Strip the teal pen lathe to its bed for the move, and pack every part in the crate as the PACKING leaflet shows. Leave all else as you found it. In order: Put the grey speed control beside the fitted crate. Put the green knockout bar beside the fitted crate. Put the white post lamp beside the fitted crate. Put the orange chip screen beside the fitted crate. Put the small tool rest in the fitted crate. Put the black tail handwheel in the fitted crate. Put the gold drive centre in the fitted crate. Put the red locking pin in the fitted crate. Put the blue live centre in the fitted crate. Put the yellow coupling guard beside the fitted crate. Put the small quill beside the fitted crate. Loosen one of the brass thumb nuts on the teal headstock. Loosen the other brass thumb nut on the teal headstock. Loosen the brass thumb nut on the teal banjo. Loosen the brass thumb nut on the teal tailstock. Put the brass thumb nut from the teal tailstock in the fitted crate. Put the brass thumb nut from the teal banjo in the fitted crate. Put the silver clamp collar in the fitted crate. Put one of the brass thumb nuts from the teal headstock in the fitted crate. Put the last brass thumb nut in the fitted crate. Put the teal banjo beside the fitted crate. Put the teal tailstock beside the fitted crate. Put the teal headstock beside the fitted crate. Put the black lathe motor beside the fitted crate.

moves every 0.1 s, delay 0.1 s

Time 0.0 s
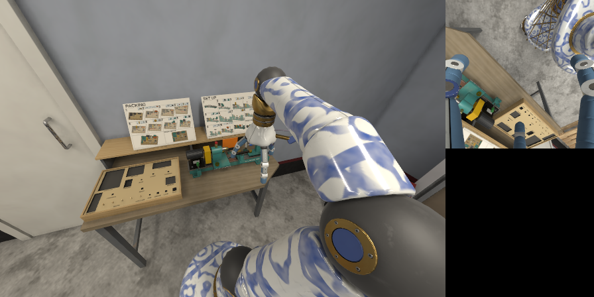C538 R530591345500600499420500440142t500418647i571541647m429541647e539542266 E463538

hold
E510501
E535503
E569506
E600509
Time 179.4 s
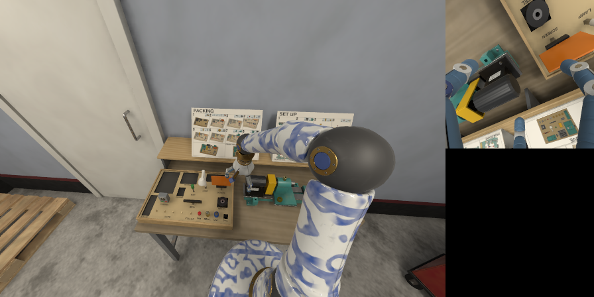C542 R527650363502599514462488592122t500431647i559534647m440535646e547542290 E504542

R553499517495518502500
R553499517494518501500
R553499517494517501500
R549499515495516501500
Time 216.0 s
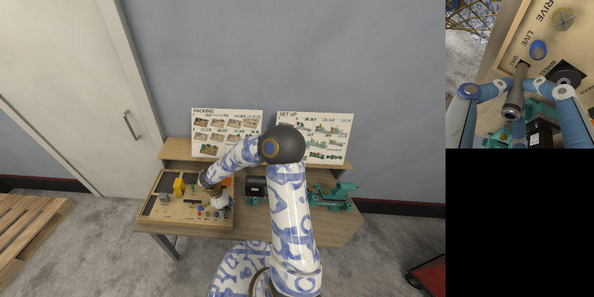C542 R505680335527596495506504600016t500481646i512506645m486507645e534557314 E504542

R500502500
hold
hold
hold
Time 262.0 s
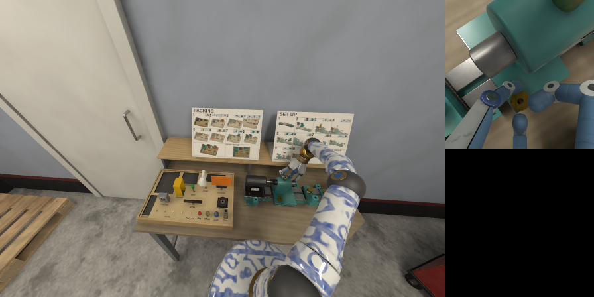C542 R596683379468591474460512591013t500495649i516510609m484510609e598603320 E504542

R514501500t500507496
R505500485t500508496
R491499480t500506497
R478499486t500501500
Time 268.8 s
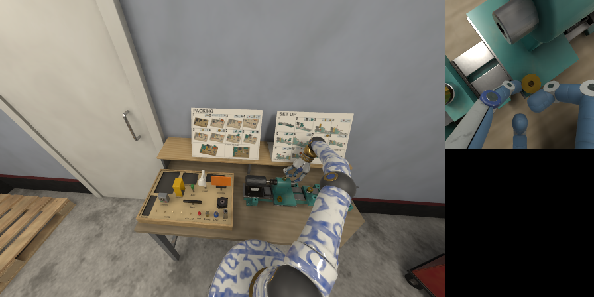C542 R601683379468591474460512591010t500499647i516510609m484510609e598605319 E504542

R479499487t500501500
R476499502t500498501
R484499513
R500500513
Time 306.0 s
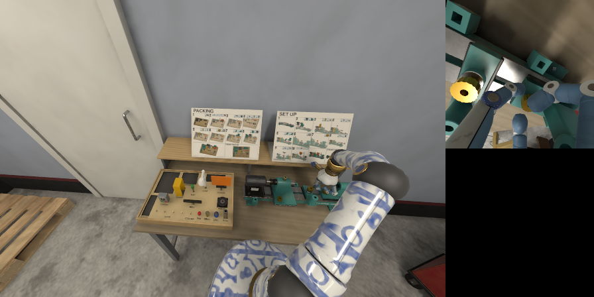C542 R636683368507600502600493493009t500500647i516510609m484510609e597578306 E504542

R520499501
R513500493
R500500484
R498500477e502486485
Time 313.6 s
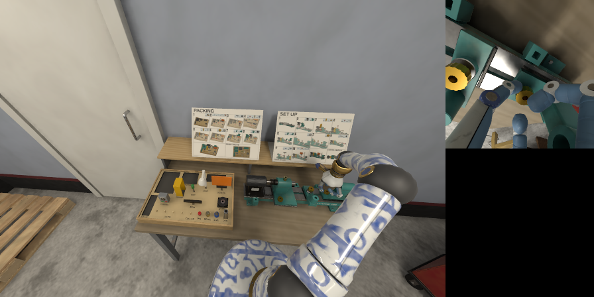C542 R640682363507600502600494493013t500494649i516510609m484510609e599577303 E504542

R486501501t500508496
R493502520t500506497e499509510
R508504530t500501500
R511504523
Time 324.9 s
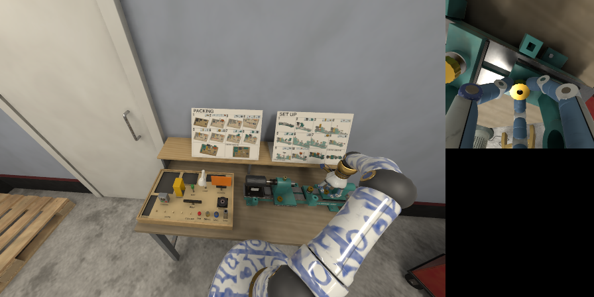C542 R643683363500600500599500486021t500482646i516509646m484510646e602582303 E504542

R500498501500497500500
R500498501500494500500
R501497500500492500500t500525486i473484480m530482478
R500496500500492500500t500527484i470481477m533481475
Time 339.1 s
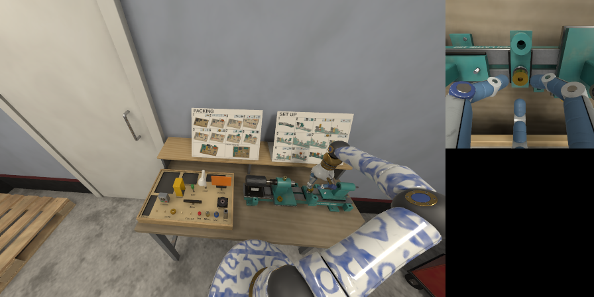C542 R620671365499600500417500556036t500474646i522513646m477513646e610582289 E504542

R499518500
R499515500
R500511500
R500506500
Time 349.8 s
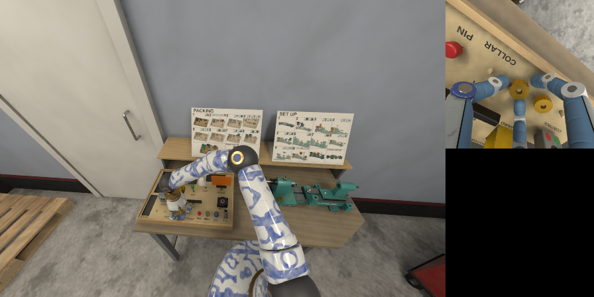C542 R448691338502600499400502496035t500474647i523513647m478512646e517588332 E504542

R499472480500501500500
R501473467500502500500t500499500i501501500m499501500e505477490
R516477469500504500500
R535483480500505500500t500499500
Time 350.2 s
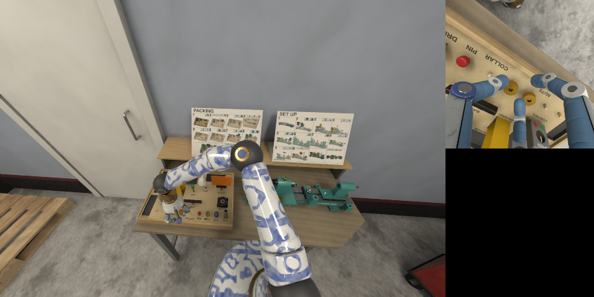C542 R449680329502600499400502498036t500474647i523513647m477513646e519580329 E504542

R548488494499505500500
R553492505499505500500
R554494510499505499500e545483491
R555494510500506499500e545485489
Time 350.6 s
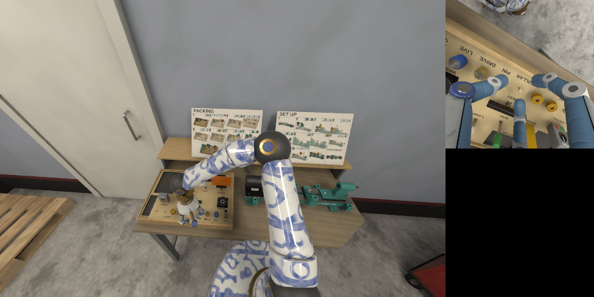C542 R469676327501600499400501506038t500473647i523514647m477513646e533569324 E504542

R555494510500506500500
R555494510500505500500
R555494510500505499500
R554494510500506499500e539490478
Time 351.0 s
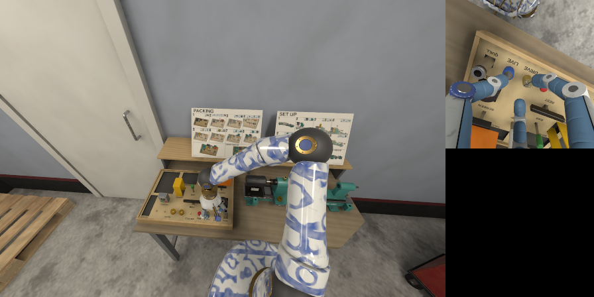C542 R492673331500600499401500514038t500473647i523514647m477513646e552562318 E504542

R554494510500506499500
R555494510500505499500
R554494509500505499500
R554494509500505499500e532497473
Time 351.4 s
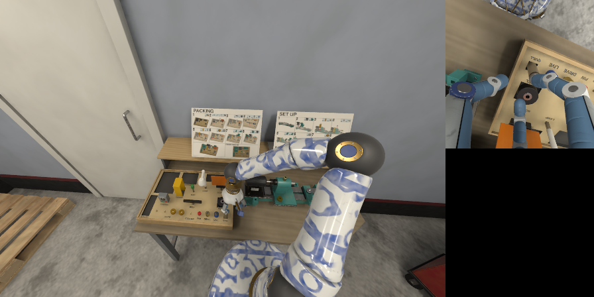C542 R515670336501600500402501522038t500473647i523514647m477513646e569557307 E504542

R554494510500505499500
R555494510500506500500
R555494510500506500500
R554494509500505499500
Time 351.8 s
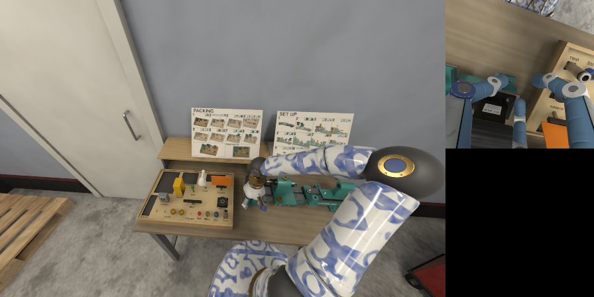C542 R538668340500600499405500530038t500473647i523514647m477513646e582556295 E504542

R554494509500505499500e521504478
R554494510500506499500e521506479
R554494510500506499500e518507481
R554494509500505499500e516507483
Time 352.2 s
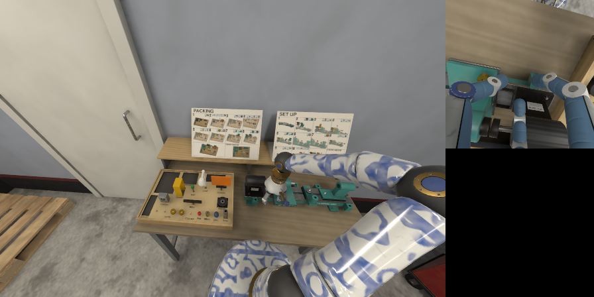C542 R564665345500600499408500538038t500473647i523514647m477513646e594559283 E504542

R554494509500505499500e516508485
R554494510501506499500e515509488
R554494510501506499500
R554494509500505499500
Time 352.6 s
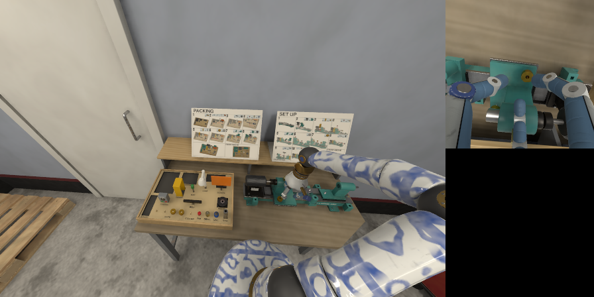C542 R584663348500600500411500545038t500473647i523514647m477513646e599562278 E504542

R554494509500505499500
R553496511500505499500e513516500
R551502516500505499500e515521507
R546511520501505500500
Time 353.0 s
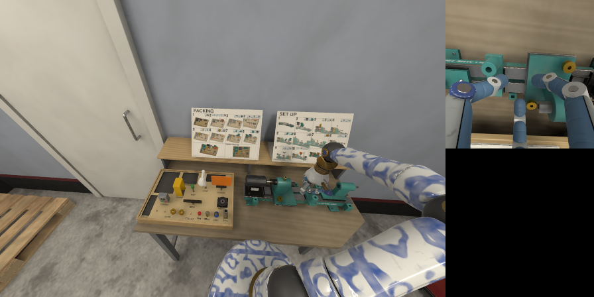C542 R609661354500600500414500552038t500473647i523514647m477513646e607570278 E504542

R534520524501504499500
R521525525
R510522522500501499500
R503516515
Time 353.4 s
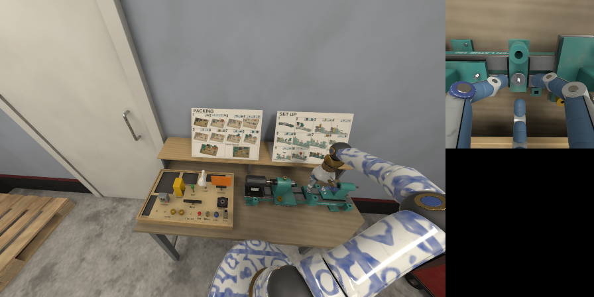C542 R620670362500600500416500555038t500473647i523514647m477513646e610579285 E504542

R500509507
R499503503
hold
hold
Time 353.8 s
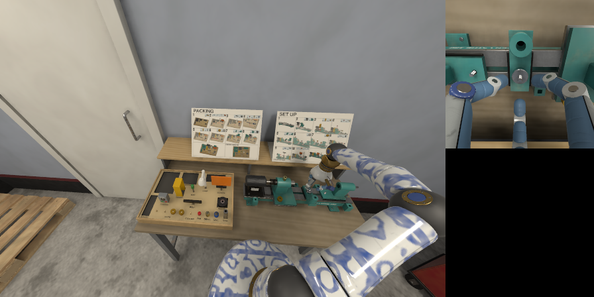C542 R620673365500600500417500555038t500473647i523514647m477513646e610583289 E504542

hold
hold
R500507499
R500514499
R500517499501500501500
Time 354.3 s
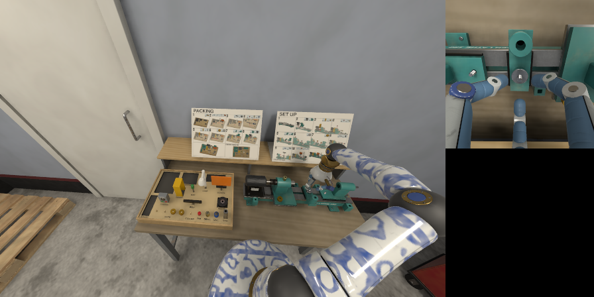C542 R620674365500600500417500555038t500473647i523514647m477513646e610583290 E504542

R500516499e505510500
R500514499e505510499
R500512500
R500507500
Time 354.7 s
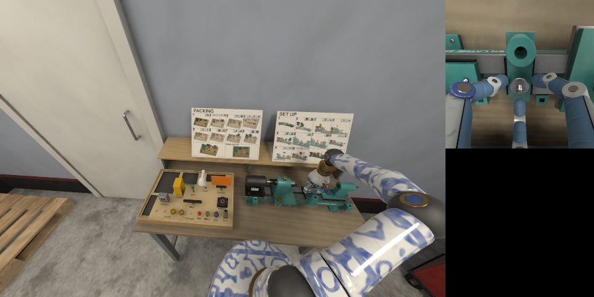C542 R620681365499600501417499555038t500473647i523514647m477513646e612587290 E504542

hold
hold
Rt500503500i498498500m502499500
Rt500505500i496497500m504498500
Rt500505500i496497500
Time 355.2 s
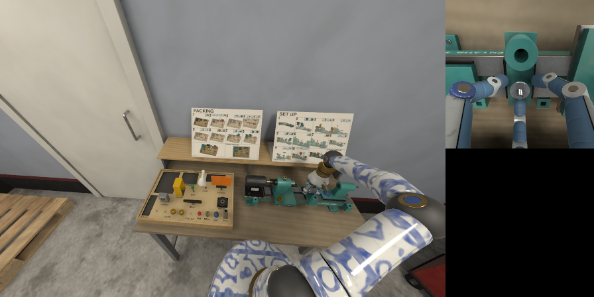C542 R620682365499600501417499555037t500474647i523513647m477513646e613588290 E504542

Rt500505500i500500499m504498500
Rt500505500i500500499m504498500
Rt500505498i492495497m506496498
Rt500514493i480488491m518489490
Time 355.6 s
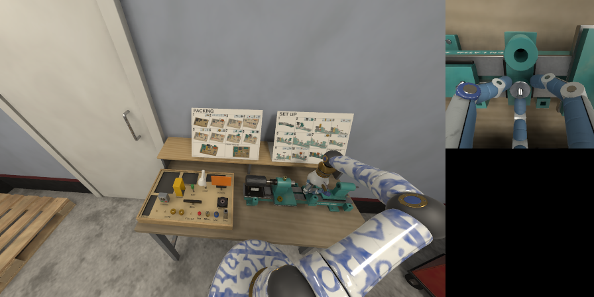C542 R620682365499600501417499555029t500479647i522513646m481512647e612588290 E504542

Rt500515492i479488490m519488488
Rt500517491i479489488m522486486
Rt500519490i476488486m525485484
Rt500521489i474487484m526484482
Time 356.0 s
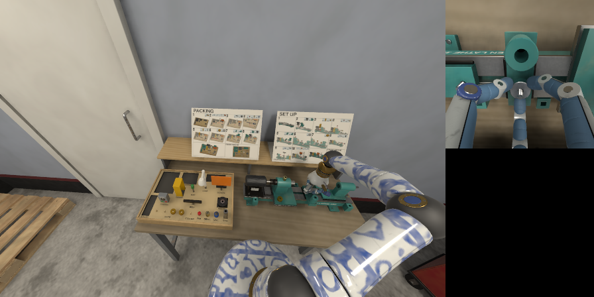C542 R620682365499600501417499555024t500481646i518509645m482511646e612588290 E504542

Rt500520489
Rt500521488m527484481
Rt500522488i473487483m528483481
R499499501i472487482m529483480
R499498501t500523487i471487481m529482479
R500497501t500524486i469486479m531481477
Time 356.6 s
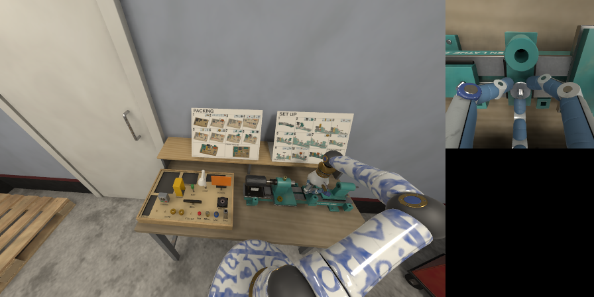C542 R620682365499600501417499555023t500482646i518509645m482510646e612588290 E504542

R500495500t500527483i466484475m534480473
R499488500t500528482i465483473m535479471
R499482501
R499480501
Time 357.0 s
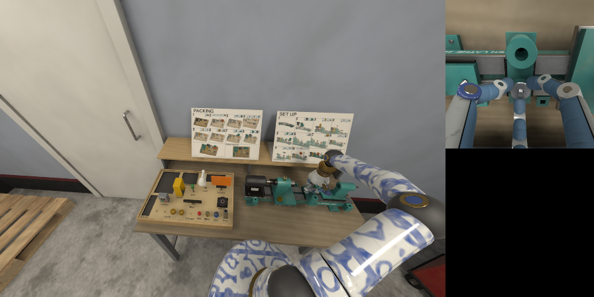C542 R620679365499600501417499555022t500482645i517508645m482510646e612585289 E504542

R500483501
R500490500
hold
R500499500
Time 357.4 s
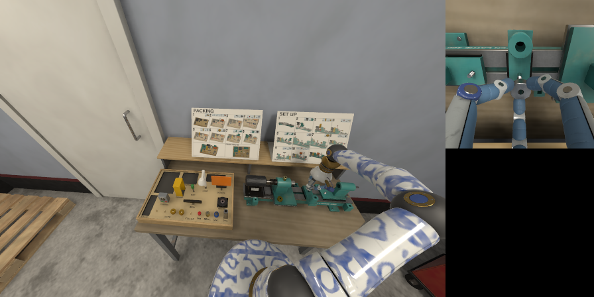C542 R620674365499600501417499555022t500483645i517509645m482510646e611583288 E504542

hold
R500498498t500524485i467485476m533481474
R498493491500499500500t499519490i473489483m527484481
R495485482500498500500t499515493i477492488m523487486
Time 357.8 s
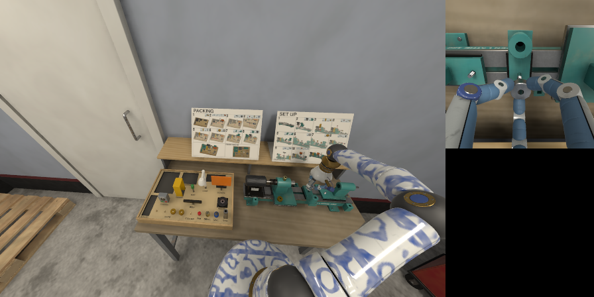C542 R620673365499600501417499555022t500483645i517509645m481510646e611583288 E504542

R487478472500496500500t499512494i481493490m521489488
R477476466500493500500t499510495i484493492m519491490e493473467
R464481469499491500500t499509496i486493493m518493491e490474471
R454488476499490501500t499508497i488493494m517494492e488477481
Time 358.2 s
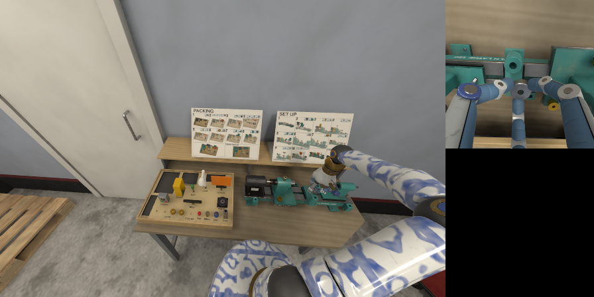C542 R615665354500600501414499550024t500482645i516512645m480509646e609573278 E504542

R448496485499490501500t499508497m516495493e488482492
R446501490500490501500t499508497i489495495e488486500
R444503492500490501500t499507497m515495493e488489505
R444504493500490501500t499507497i489495495m514495494e488490508
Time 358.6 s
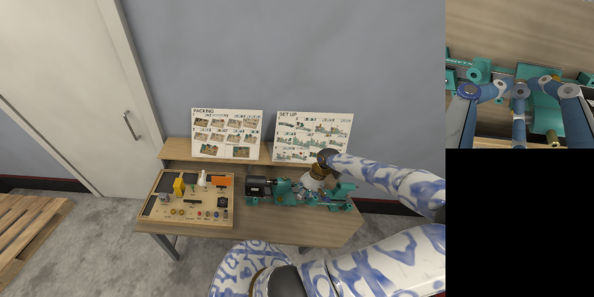C542 R594663346500600501407499537024t500481646i517511645m480510646e603565273 E504542

R444504493500490501500t499507497i489495495e488492512
R444503493500490501500e488492514
R444503493500490501500t499506497i490496495e487493517
R444504493500490501500t499506498e486494520
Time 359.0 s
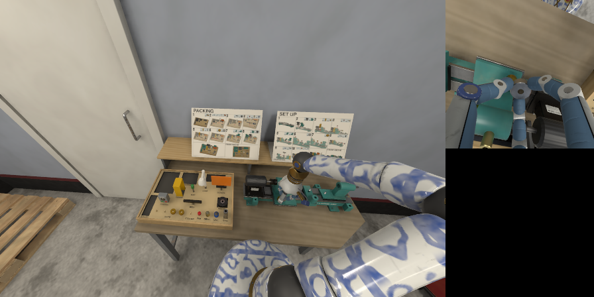C542 R568665342499600501402499522024t500481646i518511646m481510646e596559279 E504542

R444504493500490501500t499506497e485496522
R444503493500490501500t499506497m514494493
R444503492500490501500
R444504492500490501500
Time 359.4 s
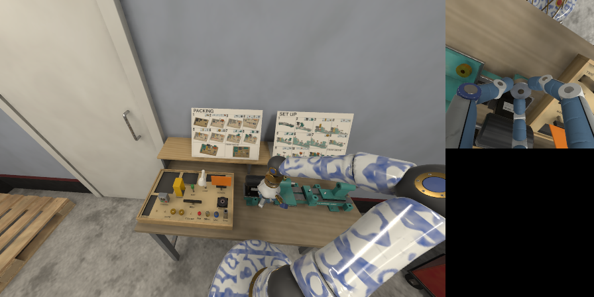C542 R547666340499600501400499509025t500481646i518511645m481510646e590557287 E504542

R445504493500490501500t499506498m513495495e478501530
R445503493500491501500e477504531
R445503493500491501500
R444504492500490501500t499506497m514494493
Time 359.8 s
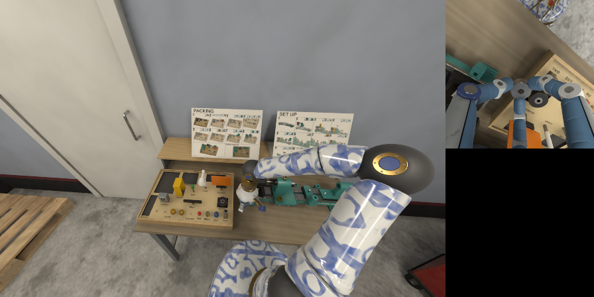C542 R524668336499600501400499495025t500481646i518511645m481511646e579557299 E504542

R444504492500490502500
R445503492500490502500
R445503492500490501500t499506498m513495495e464512528
R445503493500490500500e462514527
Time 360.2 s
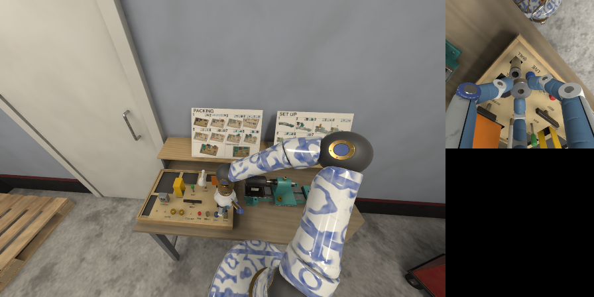C542 R500669333498600501402498480024t500481646i518511645m482510646e564559312 E504542

R445504493500490501500e460515524
R446505493500491501500t499506498m514494493e459516521
R448510498500491501500e458520521
R452517505500491501500e460525520
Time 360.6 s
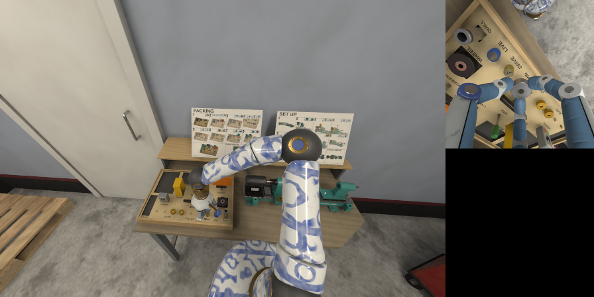C542 R474672330498600500406498465025t500481646i518511645m482511646e542568325 E504542

R465526513501493501500t499506497m512495494e469528519
R479530518501496501500
R491525518
R498516513t499506498m513494494
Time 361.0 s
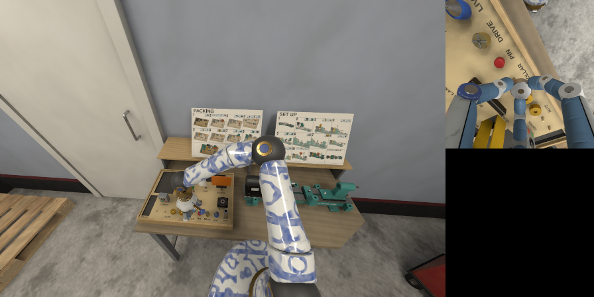C542 R461683335498600500410498457025t500481646i518510645m482511646e532580332 E504542

R501508507
Rt499504498i490498496m511495495
Rt499503498i492499497m510496496
hold
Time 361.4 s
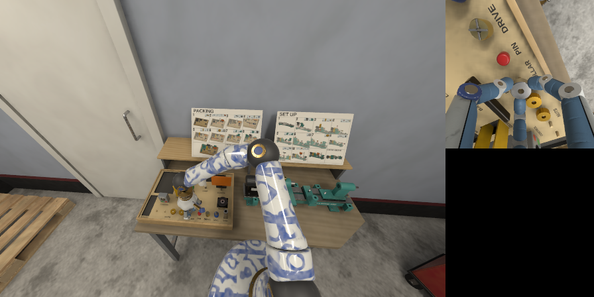C542 R461687337497600500410498457025t500481646i518510645m482511646e531581332 E504542

Rt499503499
R500503501499500498500t499503499
R500506500498500497500
R500505500
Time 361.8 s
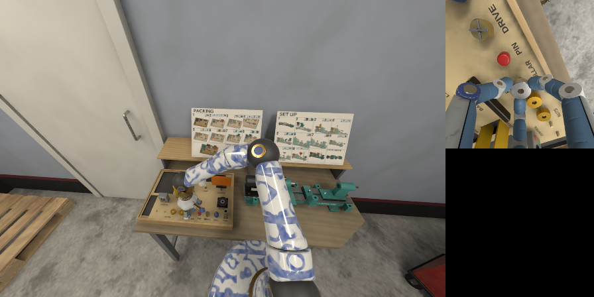C542 R461687338498600500410498457025t500481646i519511645m482511646e531582333 E504542

R501502500500499499500
hold
hold
R499500500
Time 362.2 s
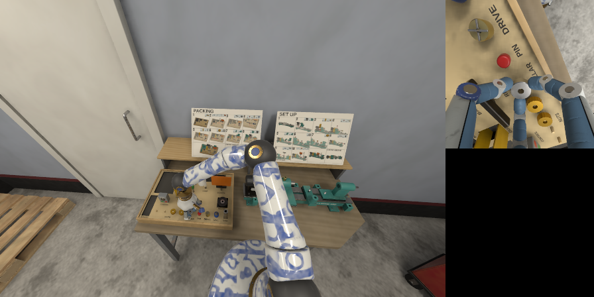C542 R461688338500600499410500456025t500481646i519511645m482511646e530583333 E504542

R499501500
R500502500
R500503500
R500503500
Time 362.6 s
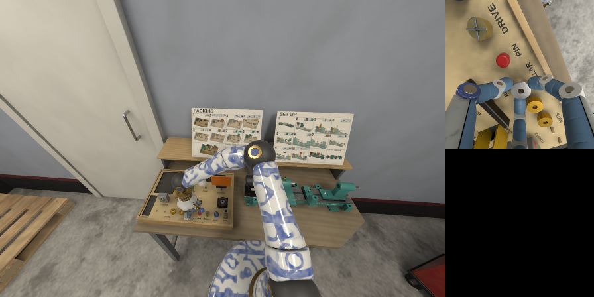C542 R461689338500600499410500456025t500481646i519511645m482511646e529583333 E504542

R500503500i492498497
R500502500
hold
hold
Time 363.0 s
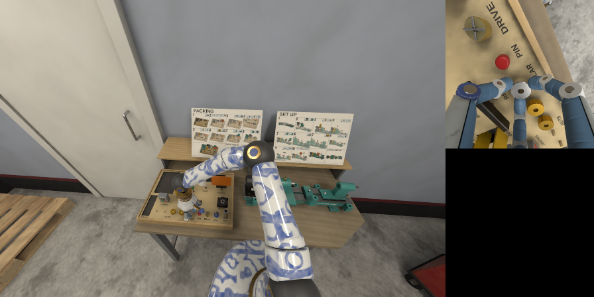C542 R461690338500600499410500456025t500481646i519511645m482511646e529584333 E504542

R500503500
R500506500
R500505500
hold
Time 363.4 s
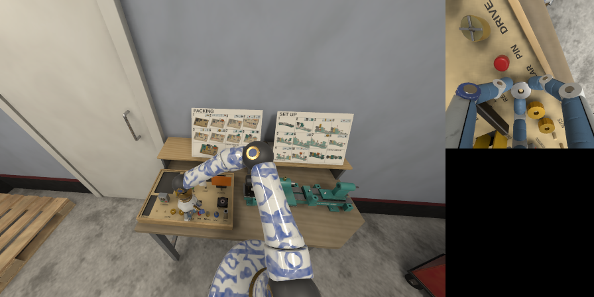C542 R461692338500600499410500456025t500481646i519511645m482511646e528585334 E504542

hold
Ri494498498m508497497
Rt500501499i498499499m503499499
Rt500499500i500501500m499500500
Rt500499500i501501500m499501500
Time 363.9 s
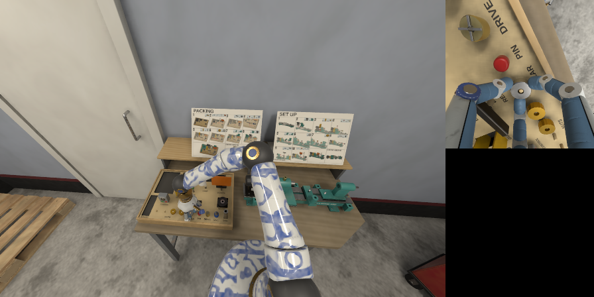C542 R461692338500600499410500456026t500480646i519511645m481511646e528585334 E504542

Rt500498500i501501500m499501500
Rt500497500i502502500m498501500
Rt500497500i502502500m498502500
Rm497502500
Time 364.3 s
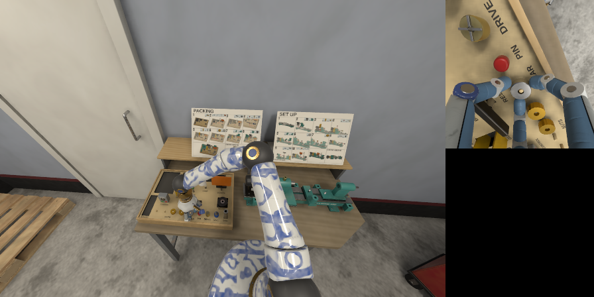C542 R461692338500600499410500456033t500477646i522513646m479512646e528585334 E504542

Ri500499500m498501500
Ri499499500m499500500
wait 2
R500489500500501500500
R500475500500502500500
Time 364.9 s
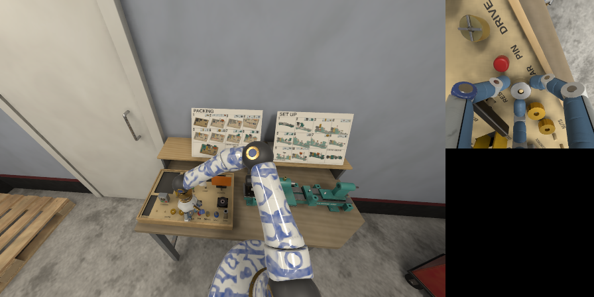C542 R461692338500600499410500456033t500476646i521512646m477513646e528585334 E504542

R500461500500505500500t500498500i501501500e510481491
R501452500500509500500i501501501m501500501e512477488
R502447500499513499500t500499501e512473485
R505446501499517499500e512471482
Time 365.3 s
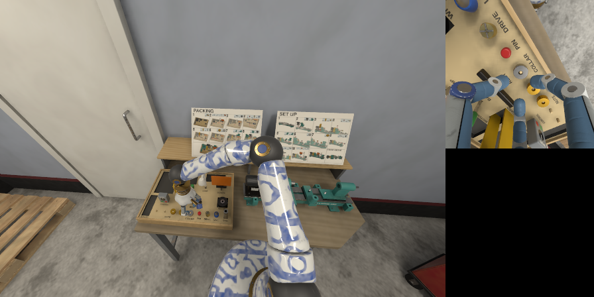C542 R461674338500600499406500466035t500475646i522513646m477513646e532577330 E504542

R514452504500522500500e517471480
R524462507500527500500m499500500
R534474510500531499500t500499500
R540485513499533499500
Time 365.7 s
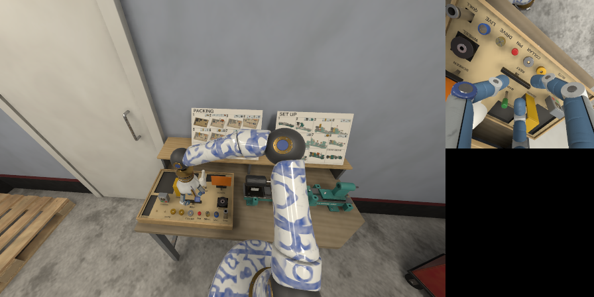C542 R470655341500600500400500506035t500475647i522513647m477513647e542562319 E504542

R544492514499533500500
R546495515500533500500e525485480
R547496515500533499500e522487480
R547496515500534499500e518487480
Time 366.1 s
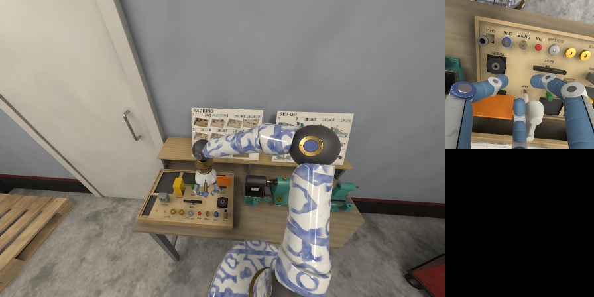C542 R487653346500600499412500547036t500474647i522513647m477513647e550556312 E504542

R546496515500534499500e515488480
R546496514500533499500
R546496514500533499500
R546495515500533499500
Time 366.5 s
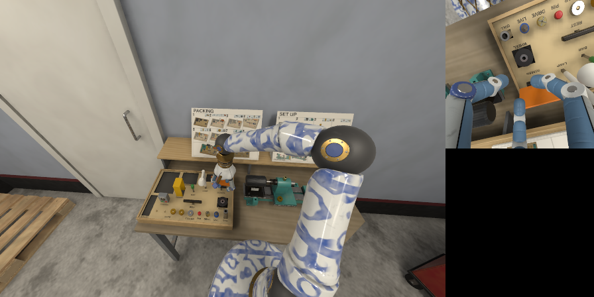C542 R506651352500600499445501584036t500474647i522513647m477513647e557551304 E504542

R546496515500533500500
R546496515500533500500
R546496514500534499500e509498491
R546496514500534499500
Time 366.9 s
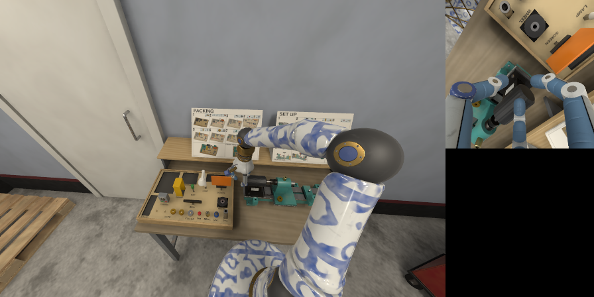C542 R526649359500600499492501600036t500474647i522513647m477513647e561548297 E504542

R546496515500533499500
R546496515501533499500
R546496514501533499500
R546496514501533500500
